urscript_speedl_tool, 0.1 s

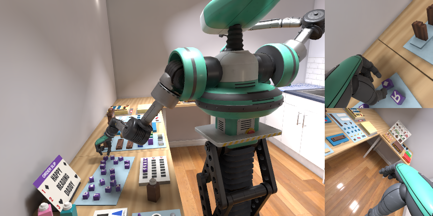R 381 79 1283, 0 100 0, -30 0 95, 96, tips 15 -12 123, 21 106 124, 4 106 125, -13 107 122, -28 104 102. L -374 553 1119, 0 100 0, 98 0 -18, 15, tips 15 -26 124, 15 -68 125, 6 -44 74, -10 -40 66, -22 -39 59. Base. Camera 606, -1 25 97, 100 5 0

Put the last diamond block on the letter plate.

speedl(in_tool([0.000, 0.000, 0.000, 0.00, 0.00, 0.00]), a=5) # right
rq_move(0) # right
set_thumb([0.000, 0.000, 0.000]) # right
set_index([0.000, 0.000, 0.000]) # right
set_middle([0.000, 0.000, 0.000]) # right
set_ring([0.000, 0.000, 0.000]) # right
set_little([0.000, 0.000, 0.000]) # right
speedl(in_tool([-0.002, -0.001, 0.026, -0.04, -0.02, 0.04]), a=5) # left
rq_move(216) # left
set_thumb([0.000, 0.000, 0.000]) # left
set_index([0.000, 0.000, 0.000]) # left
set_middle([0.000, 0.000, 0.000]) # left
set_ring([0.000, 0.000, 0.000]) # left
set_little([0.000, 0.000, 0.000]) # left
set_base([0.000, 0.000, 0.00])
